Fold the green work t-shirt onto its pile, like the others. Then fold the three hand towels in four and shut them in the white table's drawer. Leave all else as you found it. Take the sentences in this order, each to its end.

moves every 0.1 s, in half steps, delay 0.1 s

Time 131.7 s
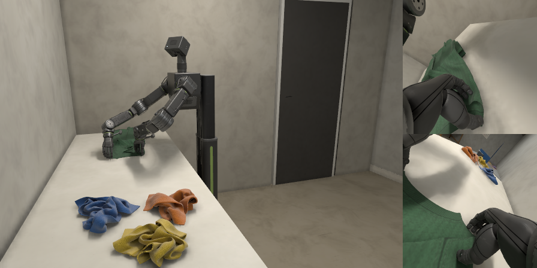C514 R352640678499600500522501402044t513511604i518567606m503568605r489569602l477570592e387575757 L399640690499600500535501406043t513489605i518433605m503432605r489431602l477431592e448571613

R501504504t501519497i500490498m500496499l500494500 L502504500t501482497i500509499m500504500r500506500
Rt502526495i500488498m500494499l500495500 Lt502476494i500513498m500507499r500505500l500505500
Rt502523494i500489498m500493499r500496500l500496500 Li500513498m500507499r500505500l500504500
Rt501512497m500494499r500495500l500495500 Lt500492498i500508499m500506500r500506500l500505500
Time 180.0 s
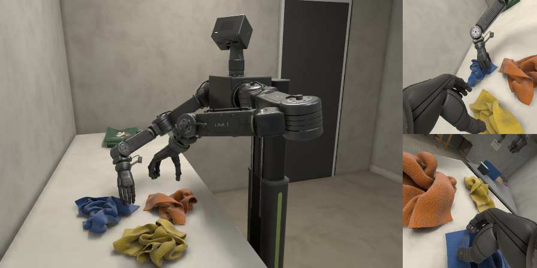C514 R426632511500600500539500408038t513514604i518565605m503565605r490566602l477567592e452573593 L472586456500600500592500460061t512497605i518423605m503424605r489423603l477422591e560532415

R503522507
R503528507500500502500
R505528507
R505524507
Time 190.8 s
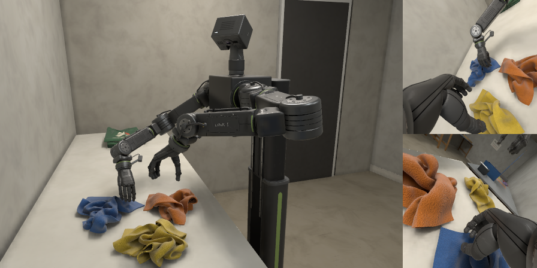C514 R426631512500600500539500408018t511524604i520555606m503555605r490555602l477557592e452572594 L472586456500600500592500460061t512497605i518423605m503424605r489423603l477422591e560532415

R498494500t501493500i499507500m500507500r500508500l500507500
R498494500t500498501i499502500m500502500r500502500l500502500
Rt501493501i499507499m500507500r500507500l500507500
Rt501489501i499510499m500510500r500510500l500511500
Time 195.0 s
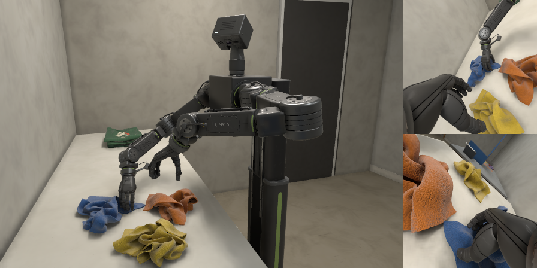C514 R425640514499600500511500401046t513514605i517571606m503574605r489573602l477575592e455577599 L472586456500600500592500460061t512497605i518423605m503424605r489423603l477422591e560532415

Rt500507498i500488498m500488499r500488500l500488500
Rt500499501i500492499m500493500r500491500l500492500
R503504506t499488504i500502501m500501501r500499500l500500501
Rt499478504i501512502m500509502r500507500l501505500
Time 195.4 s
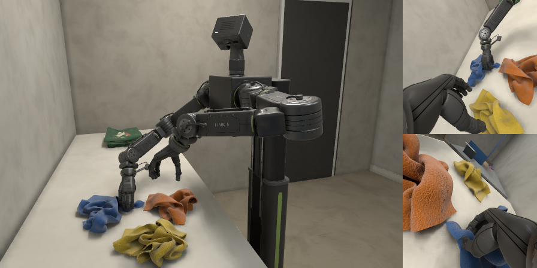C514 R425641514500600499511499401013t514533601i517557604m503560604r489562603l477563592e455577599 L472586456500600500592500460061t512497605i518423605m503424605r489423603l477422591e560532415

Rt499476503i501514501m500511501r500509500l500508499
Rt499478501i501515500m500511501l500507499
Rt499482500i500512500m500509501
Rt500486500i500508500l500502500
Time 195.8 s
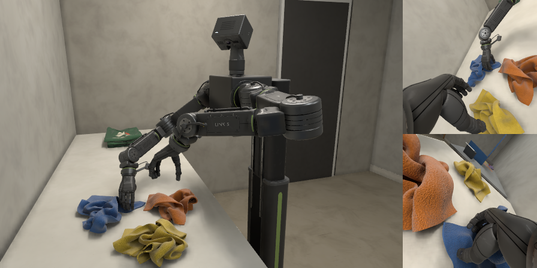C514 R425640514499600499511500401047t513511604i518570605m503570605r489571603l477572592e455577600 L472586456500600500592500460061t512497605i518423605m503424605r489423603l477422591e560532415

Ri500505500
R501506504t501506500i500498500m500499500r500495500l500495500
Rt501526498i500488500m500494500
Rt503542491i500480498m500489499
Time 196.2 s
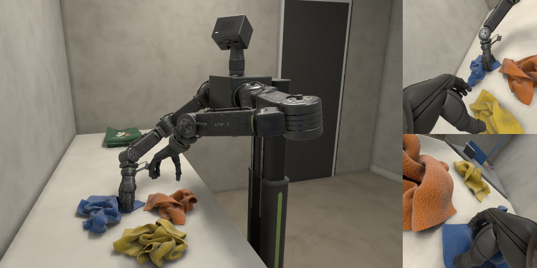C514 R425640514499600500511500401059t512502604i518574605m503573605r489571603l477572592e455577600 L472586456500600500592500460061t512497605i518423605m503424605r489423603l477422591e560532415

Rt504544485i499477496m500487498
Rt504531486i499479494m500485497r500494500l500494500
Rt501509497i500488497m500490499r500489500l500489500
R503504504t499496504i500494500m500494501r500489500l500489500
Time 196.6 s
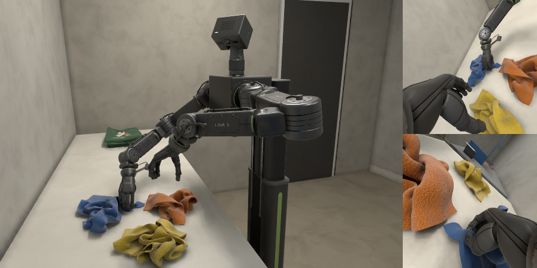C514 R425641514500600500511500401001t515543596i517555603m503559603r489564603l477565592e455577599 L472586456500600500592500460061t512497605i518423605m503424605r489423603l477422591e560532415

R503506504t499491506i500496501m501497501r500491499l500492500
Rt498490505i500497500r500494499l500495500
Rt498491504i500498500m500497500r500495500l500495500
Rt499492503i501500500m500499500r500498500l500498500
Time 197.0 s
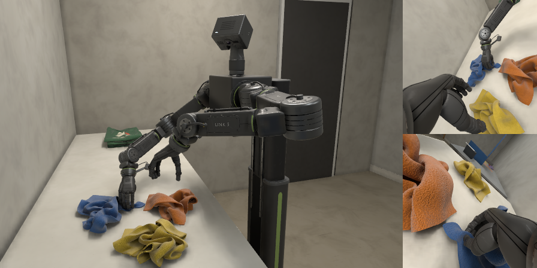C514 R425641514499600499511499401006t514536600i517553604m504556604r489553602l477555592e455577599 L472586456500600500592500460061t512497605i518423605m503424605r489423603l477422591e560532415

Rt499489503i500504501m500503501r500504500l500504500
Rt499484503i500509501m500508501r500509500l500509500
Rt499483503i500511501m500509501r500510500l500510500
Rt500484502i500511501m500509501r500508500l500508500
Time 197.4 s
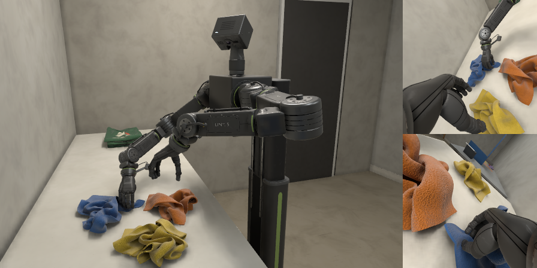C514 R425641514499600499511499401018t513526603i517555604m503558604r489558602l477559592e455577599 L472586456500600500592500460061t512497605i518423605m503424605r489423603l477422591e560532415

Rt500486501i500510501m500507501
Rt500487500m500505501
R501506504t500489500i501506500m500504501
Rt500500501i500501501m500502501r500496500l500496500
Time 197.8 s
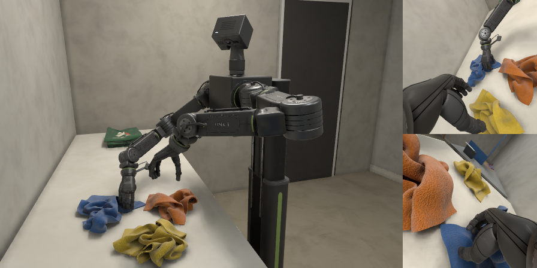C514 R425640514499600500511500401035t512516604i517563605m503564605r489564602l477565592e455577599 L472586456500600500592500460061t512497605i518423605m503424605r489423603l477422591e560532415

Rt501517498i500493499m500497500r500495500l500495500
R503508504t503532492i500485497m500493499
R503508504t505542482i499478494m500489497
R503506504t504533483i499481494m500489497r500497500l500498500
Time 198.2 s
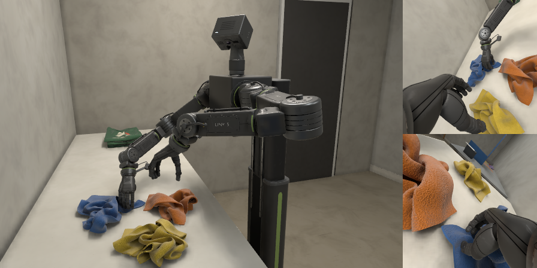C514 R425641514499600500511500401012t514533601i518555604m504560604r489559602l476561592e455577599 L472586456500600500592500460061t512497605i518423605m503424605r489423603l477422591e560532415

Rt502516492i500487496m500492499r500496500l500496500
R501504504t502516492i500486496m500493499r500495500l500495500
R501506504t502514493i500486496r500495500l500495500
Rt501509496i500489497m500495499r500496500l501496500
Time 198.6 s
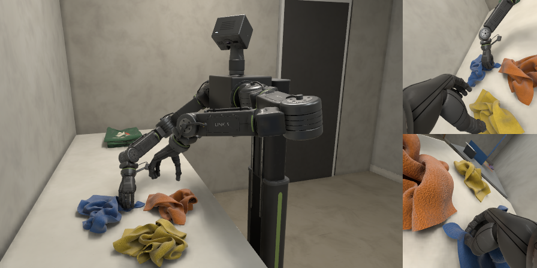C514 R425641514499600499511500401002t514540599i517553604m503556604r489556602l476557592e455577599 L472586456500600500592500460061t512497605i518423605m503424605r489423603l477422591e560532415

Rt500503500i500492499m500496500r500496500l501497500
Rt500507498i500490498m500495500
R503508504l500498500
Rt502518490i499484494m501492497r500498500l500498500
R503508504t502521488i499482493m501491497r500498500l500498500
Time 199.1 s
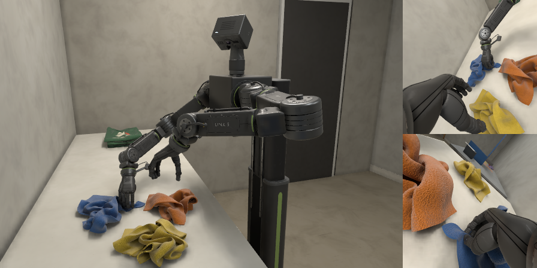C514 R425640514499600499511499401002t514539600i518553605m503554605r489551602l477552592e455577599 L472586456500600500592500460061t512497605i518423605m503424605r489423603l477422591e560532415

Rt503524485i499480491m501489496
Rt504525484
R501506504t504525484i501479491r500499500l500499500
R501506504t506526483i503478491m500489496r500498500
Rt506526483
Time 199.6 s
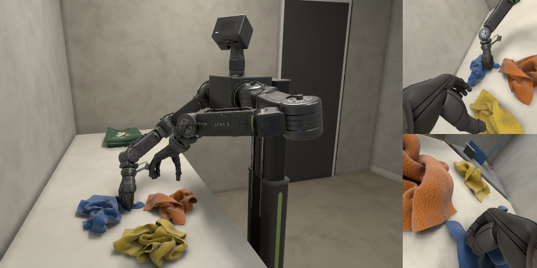C514 R425640514499600499511499401001t512539600i513553605m503553604r489549603l477550592e455577599 L472586456500600500592500460061t512497605i518423605m503424605r489423603l477422591e560532415

Rl500499500
hold
R503508504t506527482i503477490l500499500
hold
hold
R503506504m501489495r500499500l500499500
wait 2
R503496504
R501484504
R499466504502500498500
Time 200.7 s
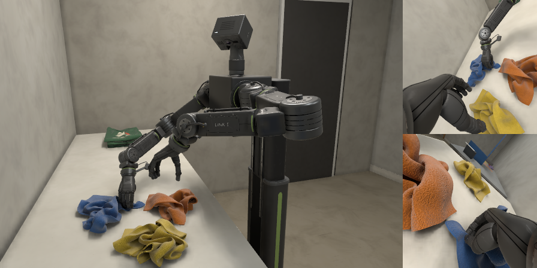C514 R425640514499600499511500401001t513540600i515553605m504553605r489547603l477548592e455577600 L472586456500600500592500460061t512497605i518423605m503424605r489423603l477422591e560532415

R494446503i502476490
R493428505
R491416508498502498500
R489408514496506499500m500488495r500499500
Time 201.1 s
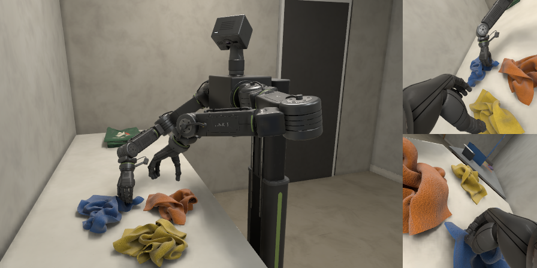C514 R424633515500600500511500401001t513540601i515553605m504552605r489547603l477548592e454574601 L472586456500600500592500460061t512497605i518423605m503424605r489423603l477422591e560532415

R486406521494510499500
R481404528494512499500
R480406532492512500500t505528481l500499500
R481406536492512500500e491460547
